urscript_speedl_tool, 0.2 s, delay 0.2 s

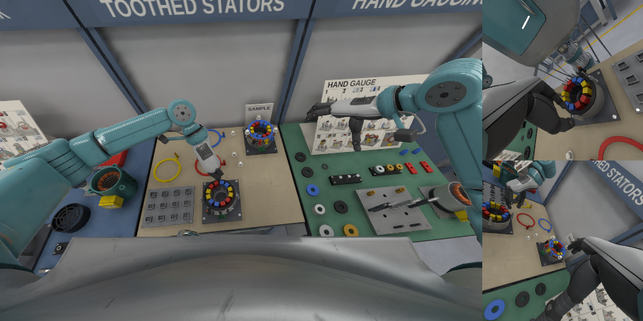R 254 357 300, 0 100 0, -71 0 70, 96, tips 15 -30 112, 21 123 113, 4 124 114. L -88 494 251, 12 99 12, -55 -3 84, 13, tips 15 -27 125, 15 -68 126, 7 -42 72. Base. Camera 612, 0 86 51, 100 0 0

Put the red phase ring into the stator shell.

speedl(in_tool([0.000, 0.000, 0.000, 0.00, 0.00, 0.00]), a=5) # right
rq_move(0) # right
set_thumb([0.000, 0.000, 0.000]) # right
set_index([0.000, 0.000, 0.000]) # right
set_middle([0.000, 0.000, 0.000]) # right
speedl(in_tool([-0.138, 0.070, 0.065, -0.08, 0.24, -1.41]), a=5) # left
rq_move(221) # left
set_thumb([0.000, 0.000, 0.000]) # left
set_index([0.000, 0.000, 0.000]) # left
set_middle([0.000, -0.004, 0.006]) # left
set_base([0.000, 0.000, 0.00])
